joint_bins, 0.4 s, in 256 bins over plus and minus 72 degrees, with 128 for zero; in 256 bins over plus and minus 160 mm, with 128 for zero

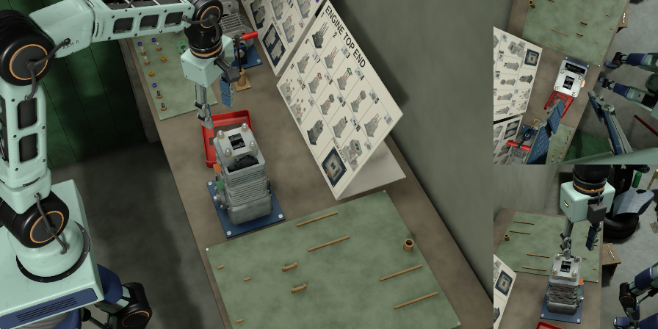R joints -27 11 -7 104 1 64 74, 438 157 340, 1 0 -100, -81 -58 -1, 60. Torso joints 401. Base. Camera 258 -830 1469, 14 58 -80, 95 -31 -7

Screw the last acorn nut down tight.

129 116 130 135 127 133 108 110 128 128 128 128
